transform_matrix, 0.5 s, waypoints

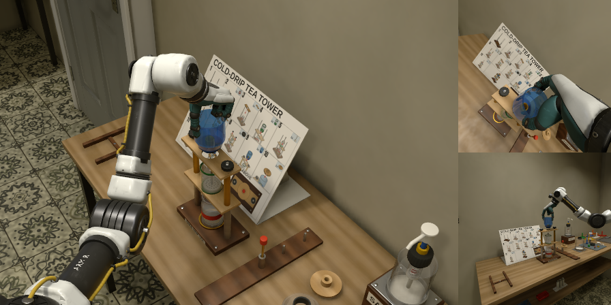R 653 -277 351, 0 0 -100, 88 -47 0, 65, tips 15 6 125, 24 86 126, 6 86 125, -10 42 56, -22 42 51. Base. Camera -295 -519 1148, 73 15 -67, 21 -98 0
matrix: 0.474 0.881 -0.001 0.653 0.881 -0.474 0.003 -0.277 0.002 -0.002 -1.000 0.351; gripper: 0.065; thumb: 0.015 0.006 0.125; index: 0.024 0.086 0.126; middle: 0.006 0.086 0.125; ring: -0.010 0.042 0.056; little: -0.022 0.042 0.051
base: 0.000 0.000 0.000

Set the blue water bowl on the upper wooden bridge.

matrix: 0.474 0.881 0.008 0.654 0.881 -0.474 -0.003 -0.277 0.001 0.009 -1.000 0.331; gripper: 0.051; thumb: 0.016 0.027 0.123; index: 0.023 0.076 0.125; middle: 0.006 0.076 0.124; ring: -0.010 0.042 0.057; little: -0.021 0.042 0.051
